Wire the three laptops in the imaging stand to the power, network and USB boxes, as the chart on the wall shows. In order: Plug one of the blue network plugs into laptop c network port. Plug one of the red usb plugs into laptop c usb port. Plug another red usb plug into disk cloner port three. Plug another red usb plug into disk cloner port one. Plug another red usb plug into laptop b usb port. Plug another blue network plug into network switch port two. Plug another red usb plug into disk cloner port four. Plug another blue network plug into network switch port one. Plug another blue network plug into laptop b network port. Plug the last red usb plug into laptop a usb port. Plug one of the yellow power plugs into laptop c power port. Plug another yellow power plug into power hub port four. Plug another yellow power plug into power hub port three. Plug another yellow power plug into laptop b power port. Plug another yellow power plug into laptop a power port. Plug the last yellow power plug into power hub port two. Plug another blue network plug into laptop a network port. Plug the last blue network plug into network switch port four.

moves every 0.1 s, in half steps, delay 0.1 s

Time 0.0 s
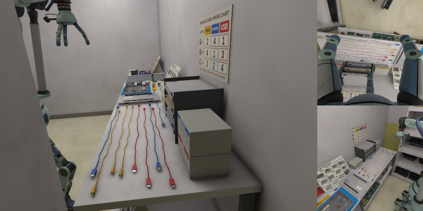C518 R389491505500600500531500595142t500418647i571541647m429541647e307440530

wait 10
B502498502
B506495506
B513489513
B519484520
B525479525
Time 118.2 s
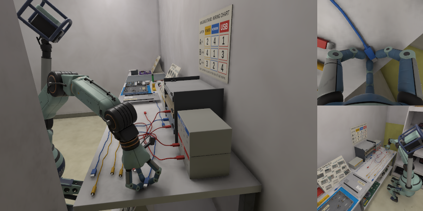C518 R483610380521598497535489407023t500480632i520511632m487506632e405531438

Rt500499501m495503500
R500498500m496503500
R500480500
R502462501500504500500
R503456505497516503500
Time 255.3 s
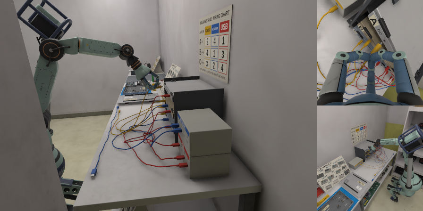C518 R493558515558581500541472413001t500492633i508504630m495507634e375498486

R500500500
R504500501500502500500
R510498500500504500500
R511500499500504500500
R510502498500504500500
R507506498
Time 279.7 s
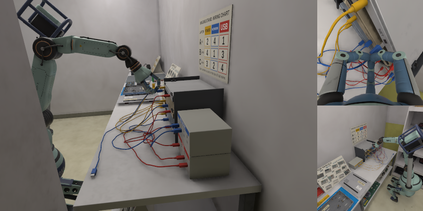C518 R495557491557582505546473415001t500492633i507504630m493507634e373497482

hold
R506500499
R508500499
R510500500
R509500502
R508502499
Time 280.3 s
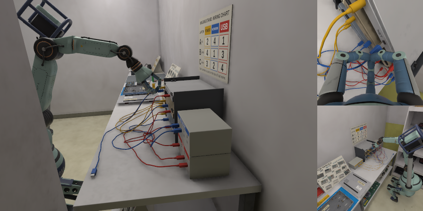C518 R496557491557582505546473415001t500492633i507504630m493507634e374497482

R508506496
R507508495
R505506497
R506502499500502500500
R507498504500504500500
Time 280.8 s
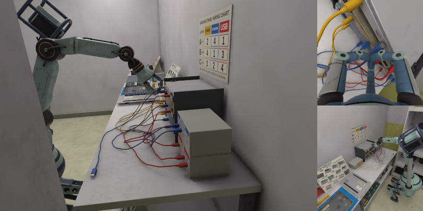C518 R498558490557582505546473415001t500492633i507504630m493507634e376498482

R508498506503504500500
R511498506503504500500
R513500503501506498500t500507495i497498497m509492492
R513502503501504498500t500508495i496498497m510491492
R514500501501502498500m510491491
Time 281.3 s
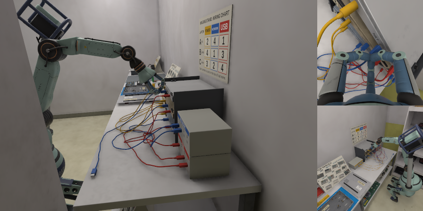C518 R500558491557582504542474413001t500492633i507504629m493507634e378499482

R517500501
R517500501
R514502501
hold
hold
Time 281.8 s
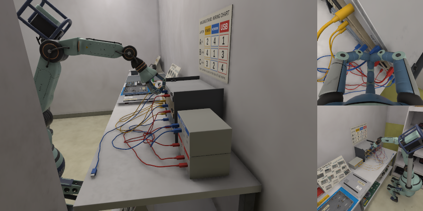C518 R502558492557582504541475413001t500492633i507504629m493506634e380500482

hold
R497500500t500508495m510492492
R481496498t500501497i501501500m504496495
R461482497t500492499i508505502m494501498
R445468491500502500500t500486501i511506503m488504499
R443478471500510503500t500487501
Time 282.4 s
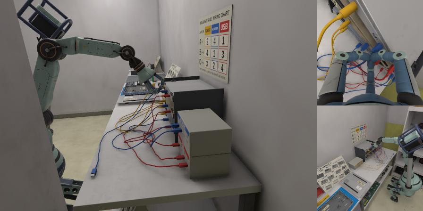C518 R498557491558582504541475413002t500491632i509505630m494505631e375498482

R447500451499518507500t500493500
R450520438501526508500
R451532431502534507500i501501500
R450538428501536506500
R450538428501536506500
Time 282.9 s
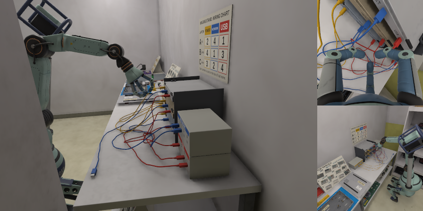C518 R483558478554584494525477406026t500478632i518510632m482511632e363494481

R450538428501536506500
R452538429499536504500
R452538429499538504500
R452536429499538502500
R452536429499536502500
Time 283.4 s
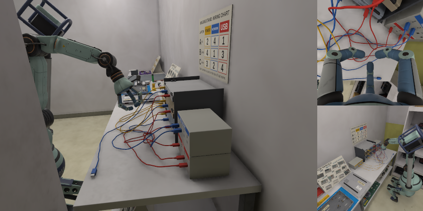C518 R470568458546586478493479403027t500478632i518511632m482511632e357492481

R452538429499536502500
R454538431499538502500
R454538431499538502500
R454536431497536500500
R452536429497536500500
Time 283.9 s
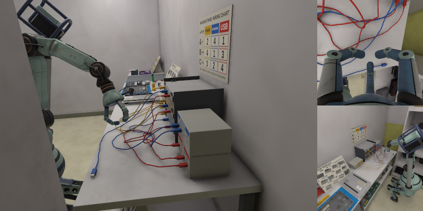C518 R457578438536586464461479411027t500478632i518511632m482511632e357492482

R454536431497536500500
R455538429497536500500
R454538431497536500500
R455536432496536499500
R460538441497532500500
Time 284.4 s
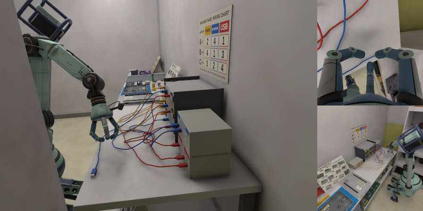C518 R444588419522585453433478429027t500478632i518511632m482511632e361493481

R467540449499528502500
R475542458500520503500
R482544472501514506500
R490540484502508507500
R498532493502502507500
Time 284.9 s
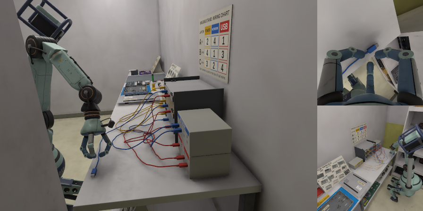C518 R435600406509586449419476446027t500478632i518511632m482511632e370496476

R500520497
hold
hold
hold
R500502500500502500500t500505500i496498500m504497500
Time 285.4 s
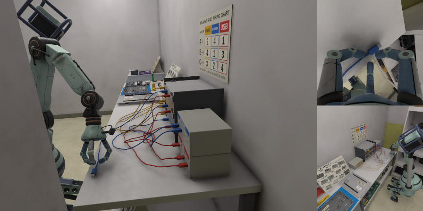C518 R434604405506586450420474446027t500478632i518511632m482511632e373497474

R500506497500504500500
R499508494500504500500t500505500i496498500m504498500
R499508494501504498500t500500499i499499499m501499499
R499510494501504498500t500502498i496497497m504498497
R498512496t500500499i499499499m502499499
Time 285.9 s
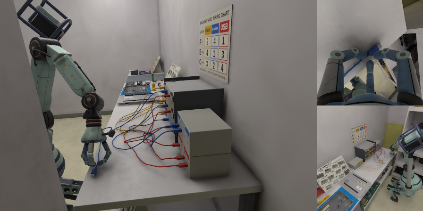C518 R434606404505586450418475449017t500483632i514508632m486508632e375498473

R500512497500502500500t500503499i496498498m504498498
R500510500t500504498i494497497m506497497
R500510500t500505498i493496496m507496496
R500512500t500499502i501501502m499501502
R500510500i505503504m495503504
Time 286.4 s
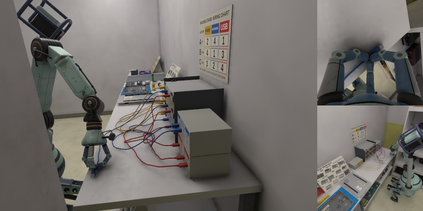C518 R434609403504586450417475450004t500488629i508504628m493504628e377498472

Rt500497503m494504505
Ri506503505m493503505
Ri505502504m497501502
Ri504502504m497501501
hold
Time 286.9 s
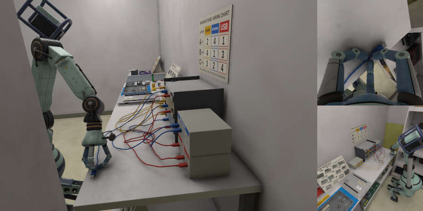C518 R434609404504586450417475450013t500486632i513508632m488507632e377499472

Rt500504501i498499502m502498501
R500506497i496498500m503498501
R500508497t500505500i495497499m504497500
Rt500505500i495497500m505497500
Rt500505500m505497500
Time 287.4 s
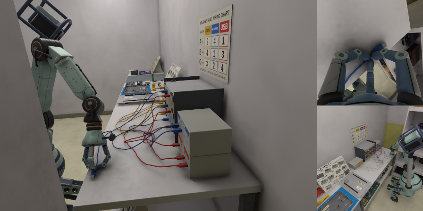C518 R434609403504586450417475450007t500490633i512507632m491506633e377499472

Rt500505500i496498501m505497500
Rt500501499i497498501m501499499
R498502499i496498501m500499499
R498494499
R498482499i496498501
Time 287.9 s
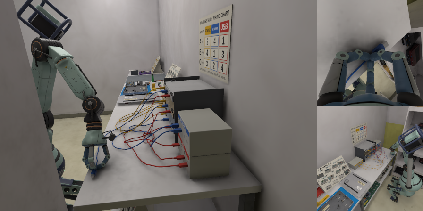C518 R434609404504586450417475450001t500492634i507504633m492505634e377499472

R500472500i495497500
R502468501i495497499
R500470503t500502498i497499497m503499498
R499480502t500505497i494497495m506497496
Rt500508495i491495492m510495493
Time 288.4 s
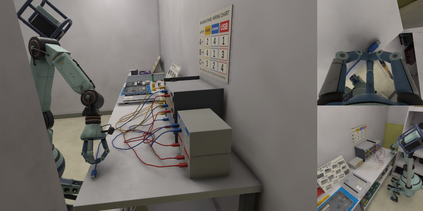C518 R434602404504586450417475450000t500491633i505503634m492504633e373497474

Rt500509494i490494491m510494492
Rt500505496i494496495m505497496
Rt500503498i496497497m503499498
R501504498500496500500t500499499i500499498m499501499
R501510496498490499500t500492500i508504499m493504500
R499512494498488499500t500487501i513507499m489506500
R498510496500490500500t500489500i512507500m490506501
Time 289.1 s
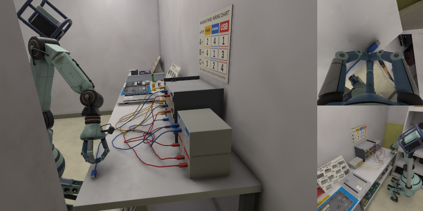C518 R434603403506586450419475447003t500490633i507504633m491505632e373497474

R500504497500494500500
Rt500498499
Ri501501500m499501500
hold
R500502500t500506500i496498500m505498500
R500504497
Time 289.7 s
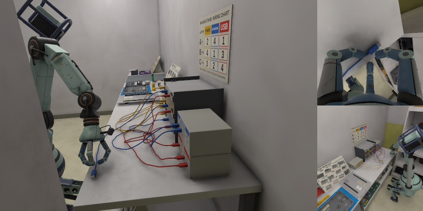C518 R434604403509586450421475443027t500479633i518511632m481511633e373497474

R499508494i496498500m505497500
R499508494t500500499i498499499m502499498
R501508496502498501500t500503498i495497497m505497497
R501508496t500500499i499499499m502499499
R501510496t500503499i496498498m504497498
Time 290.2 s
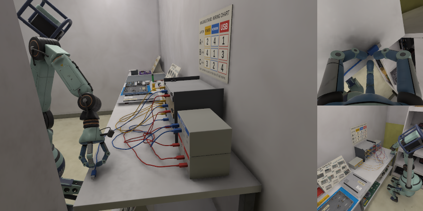C518 R434606402509586450422475443015t500484632i514508632m487508632e374497473

R500510497t500499502i501500502m498501502
R500510497t500501500i499499500m501499500
R500510497t500499501i501501502m497502502
R500510500i501501501
R500510500m498501501
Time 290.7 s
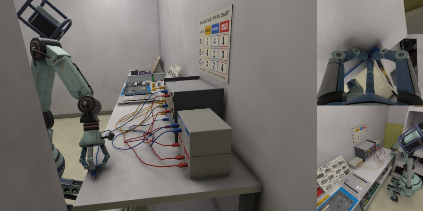C518 R434608401509587451422475443012t500486632i512507632m489506632e376498472

R500510500
hold
R500508500
hold
Ri500499502
Rt500504500i502500502m504497500
hold
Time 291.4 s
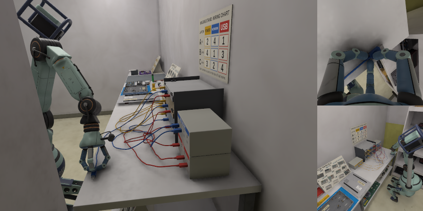C518 R434609401509586450422475443014t500485632i513508631m487508632e376498471

R500510500t500504500
Rt500504500m504497500
R498510499t500499500i502500501m504497500
Rt500502499i498498500m503498498
Rt500503498i496497499m504497497
R500504497i495497498m504497496
R500496497t500504498i494497498m505496496
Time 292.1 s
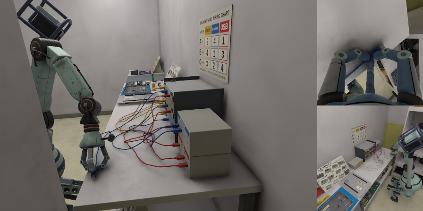C518 R434610401509586450422475443009t500490632i515509631m492505632e376498471

R500484497i495497499m504497497
R500472500t500503498i498499500
R500468503t500504498i499499500m505496497
R500470503i498499499m506496495
R502478501t500505497i497498499m506495495
